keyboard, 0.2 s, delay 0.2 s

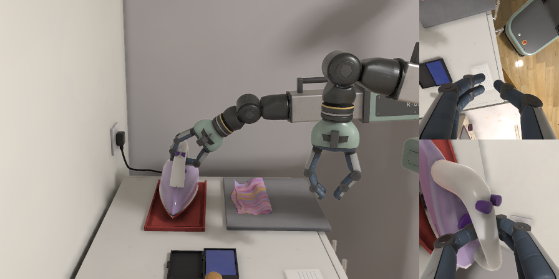R -88 402 1200, -78 60 18, -58 -80 12, 1, tips 0 -15 143, 12 1 144, -12 6 145. L 244 355 857, 0 100 0, 96 0 -27, 14, tips 0 17 146, 12 -15 146, -12 -15 146. Camera 539, 0 28 96, 100 -1 0

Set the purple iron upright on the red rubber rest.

R> f5 x1 thumb 0 0 1 index 0 -1 0 middle 0 -1 0
